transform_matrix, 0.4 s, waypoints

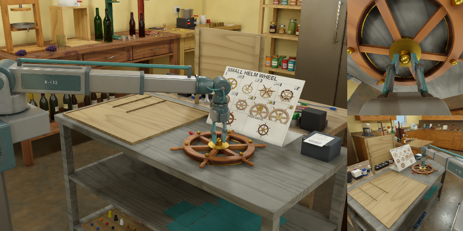R 679 -539 51, 0 0 -100, 85 -52 0, 27. Camera -558 -1486 703, 67 66 -33, 70 -72 0
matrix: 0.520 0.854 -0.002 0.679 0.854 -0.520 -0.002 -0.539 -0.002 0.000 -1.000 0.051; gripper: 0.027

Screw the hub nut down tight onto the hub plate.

matrix: 0.627 0.779 -0.002 0.679 0.779 -0.627 -0.002 -0.539 -0.002 0.000 -1.000 0.052; gripper: 0.017
